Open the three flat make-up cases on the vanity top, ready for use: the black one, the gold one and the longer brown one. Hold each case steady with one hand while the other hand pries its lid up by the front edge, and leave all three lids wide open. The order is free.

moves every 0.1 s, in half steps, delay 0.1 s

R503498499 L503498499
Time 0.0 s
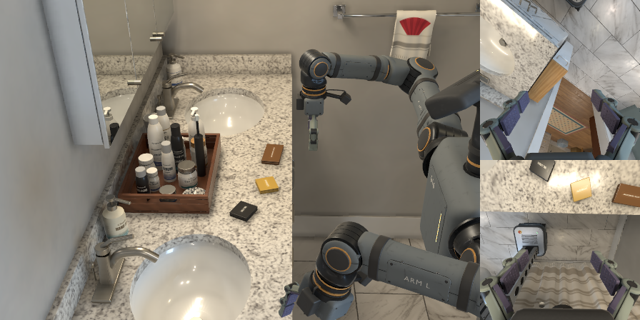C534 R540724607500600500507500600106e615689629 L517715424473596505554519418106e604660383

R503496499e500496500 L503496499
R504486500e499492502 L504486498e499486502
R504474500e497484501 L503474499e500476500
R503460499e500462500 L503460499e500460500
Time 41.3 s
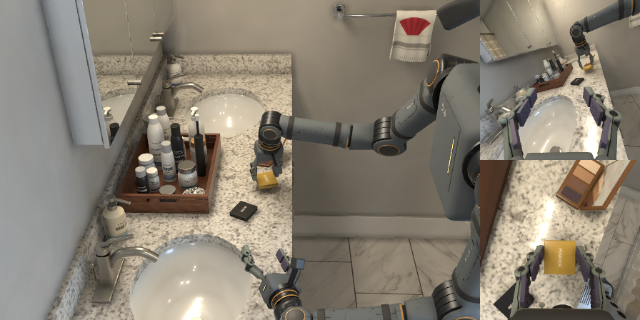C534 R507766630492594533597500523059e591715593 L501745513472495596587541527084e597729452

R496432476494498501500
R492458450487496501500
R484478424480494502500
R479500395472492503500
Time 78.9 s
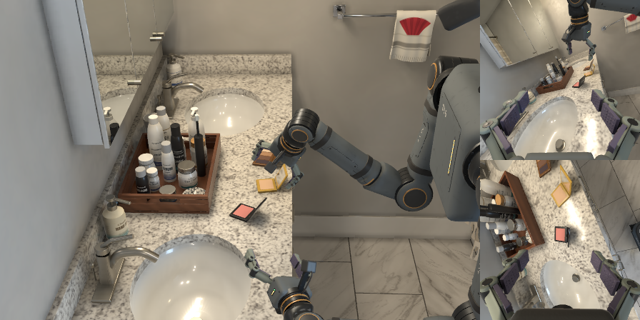C534 R510733581467585540574550454106e597727550 L506733499472495596587541527106e602729438

hold
hold
hold
hold
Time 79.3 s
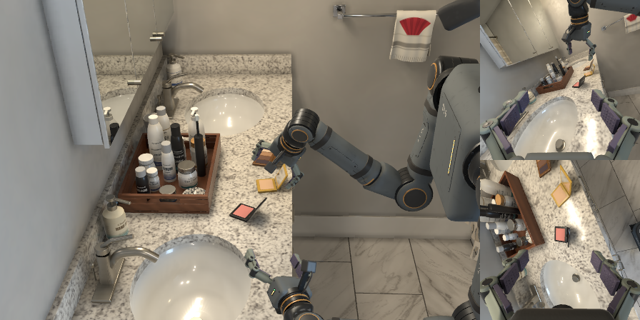C534 R510733581467585540574550454106e597727550 L506733499472495596587541527106e602729438

done
